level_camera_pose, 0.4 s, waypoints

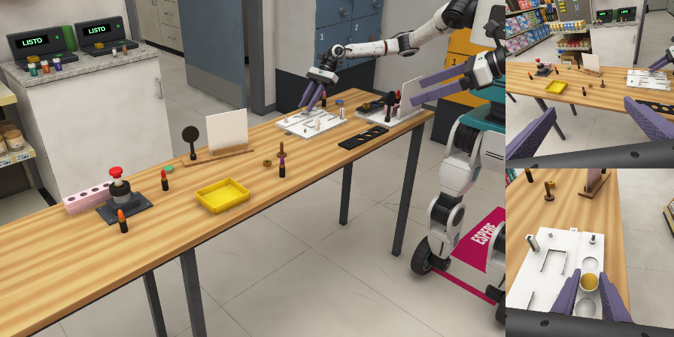R 192 679 1633, -52 74 -43, -63 0 78, 34. L 420 401 1042, -77 50 40, 47 0 88, 128. Base. Camera 1531, -2 51 86, 100 4 0
R548670658448574457437500578034 L605600510423550540547500588128 B500500500

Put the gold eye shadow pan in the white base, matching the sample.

R548671658448574457437500577030
